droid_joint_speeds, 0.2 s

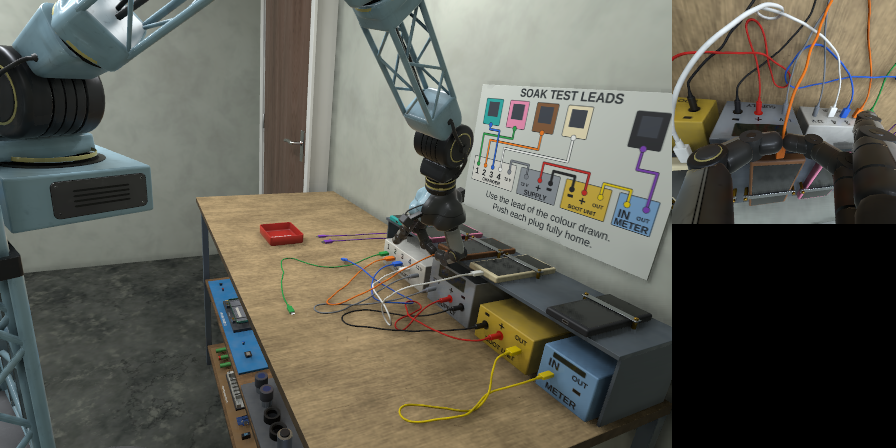R joints 70 55 43 100 -39 28 -84, 669 -411 137, 32 9 -94, 26 95 17, 0, tips 0 -14 157, 30 102 174, 0 8 159, -30 106 171. Torso joints 621. Base. Camera -139 -821 489, 71 63 -32, 68 -73 7

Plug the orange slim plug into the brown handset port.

[0.03, -0.02, 0.00, 0.05, 0.00, -0.02, -0.01, 1.00, 0.000, -0.050, 0.015, 0.000, 0.026, -0.018, 0.000, 0.078, 0.026, 0.000, 0.062, -0.049, 0.000, 0.000, 0.000, 0.00]
